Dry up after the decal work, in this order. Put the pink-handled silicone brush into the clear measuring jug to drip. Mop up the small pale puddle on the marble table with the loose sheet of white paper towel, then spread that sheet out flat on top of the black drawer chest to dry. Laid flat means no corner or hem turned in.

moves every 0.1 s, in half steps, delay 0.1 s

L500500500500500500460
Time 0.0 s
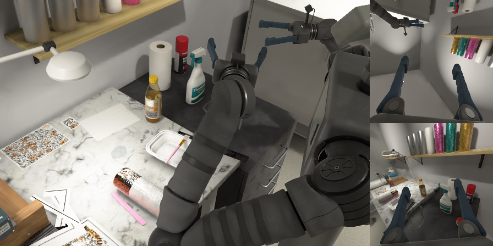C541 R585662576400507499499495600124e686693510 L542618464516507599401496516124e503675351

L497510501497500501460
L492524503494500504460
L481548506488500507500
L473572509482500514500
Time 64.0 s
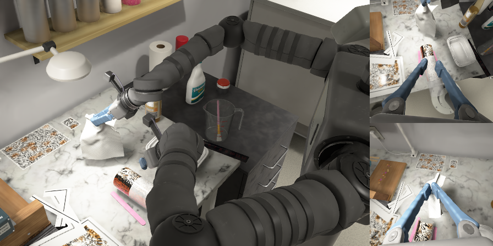C541 R438698475432569523531500595001e545632512 L485693428468579553586500552022e506615314

R509510491
R508512488500506500500e494492486
R510512489500506500500e493486483
R509512486500506500500e492484480
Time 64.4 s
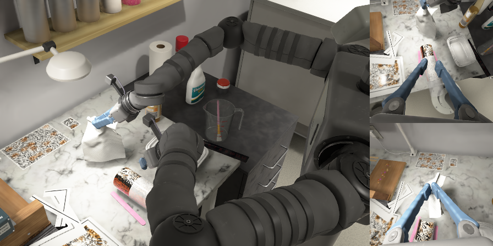C541 R440700474432569524533500594001e545632511 L486693428468579553586500552022e506615314

R511512487500506500500e493490483
R510514489500506500500
R510514489500506500500
R510514489500506500500e493494483
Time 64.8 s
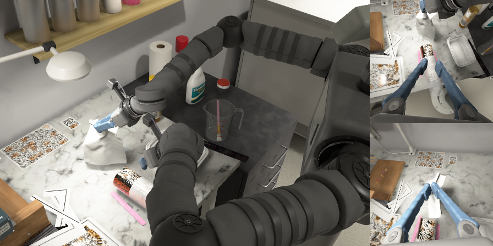C541 R441702472433569526536500593001e543630509 L486693428468579553586500552022e506615314

R511516487500506500500e492488480
R510516489500506500500e493486479
R508518493
R506522496500504500500
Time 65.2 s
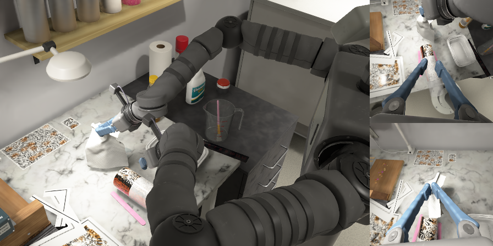C541 R443705470433569528539500592001e542629506 L486693428468579553586500552022e506615314

R505526503
R503530508
R500530518500496500500
R500530527500490500500
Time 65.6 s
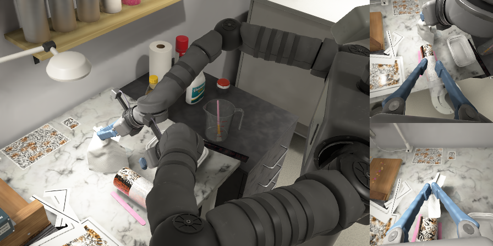C541 R444709471434569529540500592001e542631505 L486693428468579553586500552022e506615314

R500528536500484500500
R500524540500478500500
R501522545499474502500
R501522545499472502500
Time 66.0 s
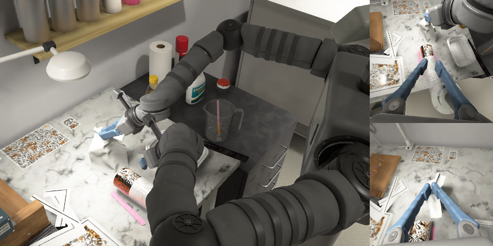C541 R444713476431569523532500595001e544633511 L485693428468579553586500552022e506615314

R501526543499472502500
R500526542502472501500
R500528542502474501500
R500530540500474500500
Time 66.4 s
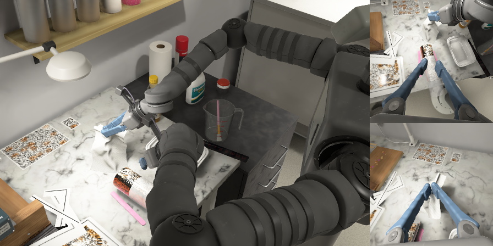C541 R444718484428568511515500599001e551637522 L486693428468579553586500552022e506615314

R502530537500476500500
R502526532500478500500
R501522525500482500500
R499518520499488502500
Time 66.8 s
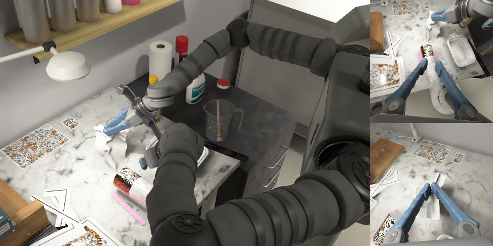C541 R444722489427569502502500600001e555640527 L486693428468579553586500552022e506615314

hold
hold
R502500501500498500500
R502500501
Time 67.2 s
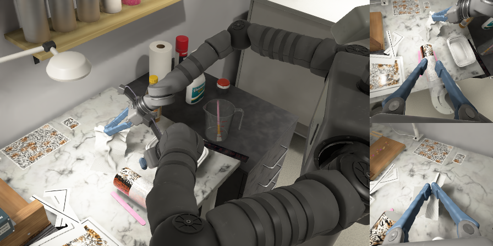C541 R444724491427568500499500600001e556642529 L486693428468579553586500552022e506615314

hold
hold
hold
hold
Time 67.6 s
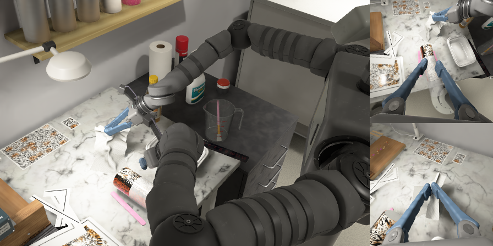C541 R444724491427568499499500600001e556642529 L485693428468579553586500552022e506615314

R499504502
R499508506500498500500
R501516512500496500500
R502520519500492500500
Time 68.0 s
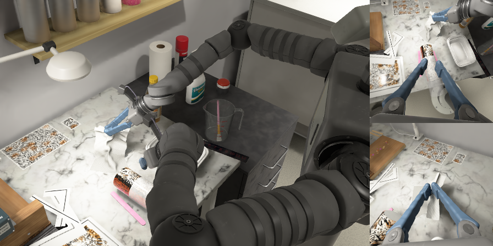C541 R444725492427568499498500600001e556642529 L485693428468579553586500552022e506615314

R502526523500492500500
R500528527500490500500
R500530527500490500500
R500530527
